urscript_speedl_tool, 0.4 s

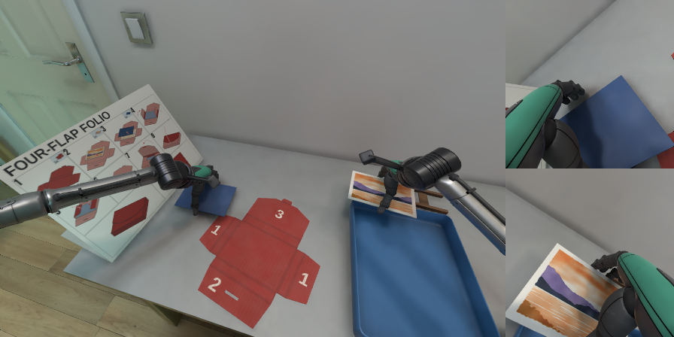R 348 472 394, 1 100 3, 41 -3 91, 96, tips 15 -22 117, 21 107 123, 4 113 121, -13 106 121, -28 103 103. L -148 539 442, 1 100 -1, -26 0 -96, 96, tips 15 25 115, 21 -119 116, 4 -120 118, -13 -120 113, -28 -116 93. Base. Head 4 38. Camera 1317, -1 70 72, 100 1 0

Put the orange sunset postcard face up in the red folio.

speedl(in_tool([0.152, -0.153, -0.004, 0.01, 0.00, 0.06]), a=5) # right
rq_move(0) # right
set_thumb([0.000, 0.000, 0.000]) # right
set_index([0.000, 0.000, 0.000]) # right
set_middle([0.000, 0.000, 0.000]) # right
set_ring([0.000, 0.000, 0.000]) # right
set_little([0.000, 0.000, 0.000]) # right
speedl(in_tool([0.000, 0.000, 0.000, 0.00, 0.00, 0.00]), a=5) # left
rq_move(0) # left
set_thumb([0.000, 0.000, 0.000]) # left
set_index([0.000, 0.000, 0.000]) # left
set_middle([0.000, 0.000, 0.000]) # left
set_ring([0.000, 0.000, 0.000]) # left
set_little([0.000, 0.000, 0.000]) # left
set_base([0.000, 0.000, 0.000])
set_head([0.00, 0.00])
